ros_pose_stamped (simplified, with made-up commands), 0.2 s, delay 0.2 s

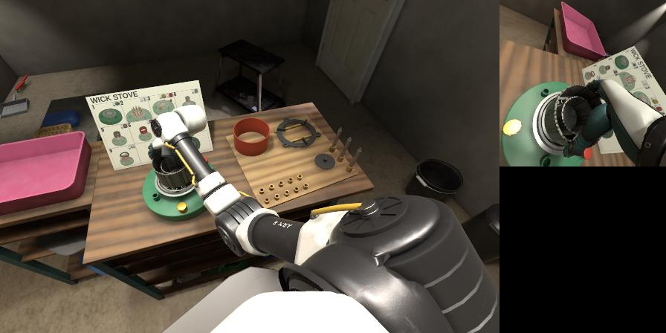R 600 -149 177, 0 1 -100, 84 55 0, 96, tips 16 -24 117, 21 114 120, 4 112 122, -12 108 121, -28 105 102. Base. Head -39 52. Camera 52 -50 775, 48 -39 -79, -62 -78 0
pose: {position: {x: 0.6003, y: -0.1489, z: 0.1773}, orientation: {x: -0.475, y: -0.880, z: -0.004, w: 0.005}}
gripper: {position: 0.0960}
thumb: {thumb_x: 0.0155, thumb_y: -0.0236, thumb_z: 0.1174}
index: {index_x: 0.0210, index_y: 0.1139, index_z: 0.1195}
middle: {middle_x: 0.0042, middle_y: 0.1120, middle_z: 0.1223}
ring: {ring_x: -0.0123, ring_y: 0.1077, ring_z: 0.1210}
little: {little_x: -0.0277, little_y: 0.1051, little_z: 0.1016}
base: {forward: 0.0000, left: 0.0000, turn_left: 0.000}
head: {pan: -0.674, tilt: 0.901}

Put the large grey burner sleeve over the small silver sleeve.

pose: {position: {x: 0.6002, y: -0.1487, z: 0.1668}, orientation: {x: -0.475, y: -0.880, z: -0.004, w: 0.004}}
thumb: {thumb_x: 0.0126, thumb_y: -0.0146, thumb_z: 0.1205}
index: {index_x: 0.0198, index_y: 0.1007, index_z: 0.1241}
middle: {middle_x: 0.0044, middle_y: 0.1040, middle_z: 0.1235}
ring: {ring_x: -0.0113, ring_y: 0.1038, ring_z: 0.1220}
little: {little_x: -0.0276, little_y: 0.1054, little_z: 0.1020}
base: {forward: -0.0001, left: 0.0002, turn_left: 0.000}
head: {pan: -0.673, tilt: 0.901}
